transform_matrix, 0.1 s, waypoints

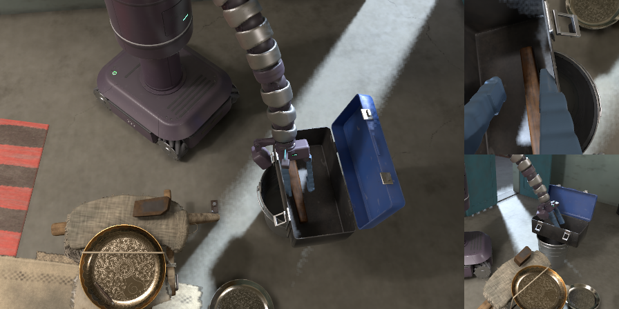R 757 -151 370, 43 -27 -86, -68 -72 -11, 56. Camera 1013 -799 1938, -28 36 -89, 77 63 1
matrix: 0.589 -0.683 0.432 0.757 -0.636 -0.722 -0.274 -0.151 0.499 -0.113 -0.859 0.370; gripper: 0.056

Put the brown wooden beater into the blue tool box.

matrix: 0.584 -0.691 0.427 0.721 -0.640 -0.715 -0.282 -0.162 0.500 -0.109 -0.859 0.370; gripper: 0.057
